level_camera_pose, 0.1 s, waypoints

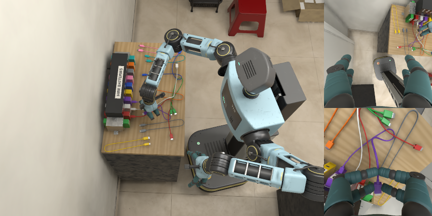R -82 1528 642, -2 100 -4, 53 -3 -85, 0, tips 19 -6 108, 19 7 108, -19 13 108, -19 -14 108. L 118 1281 283, -33 93 14, -1 -15 99, 112, tips 19 66 131, 19 -66 131, -19 -66 131, -19 66 131. Base. Camera 2435, -1 92 40, 100 1 0
R480882410498600496553497415000t500500500i500500500m500500500r500500500 L529820321467593514499485599112t500500500i500500500m500500500r500500500 B500500500

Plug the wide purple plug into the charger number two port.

R469882417496600497506497400000t500505497i500492495m500492495r500508495 L529820321467593514499484599112 B501501500
